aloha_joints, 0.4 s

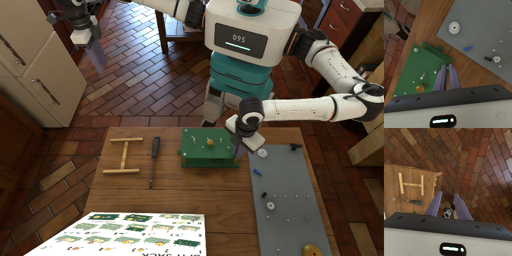R joints 132 62 -112 81 -74 108 -101, 450 -441 280, 0 0 -100, -88 -48 0, 40. L joints 99 39 -98 102 -84 86 -140, 457 163 99, 0 0 -100, 38 93 0, 9. Torso joints 372. Base. Camera 844 210 812, -47 -30 -83, -49 87 -3
[1.730, 0.674, -1.709, 1.777, -1.458, 1.509, -2.440, 0.07, 2.304, 1.088, -1.957, 1.409, -1.289, 1.892, -1.765, 0.31, 0.372, 0.000, 0.000, 0.000]

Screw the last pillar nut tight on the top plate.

[1.719, 0.675, -1.698, 1.774, -1.464, 1.513, -2.623, 0.19, 2.304, 1.088, -1.957, 1.408, -1.289, 1.891, -1.765, 0.31, 0.372, 0.000, 0.000, 0.000]
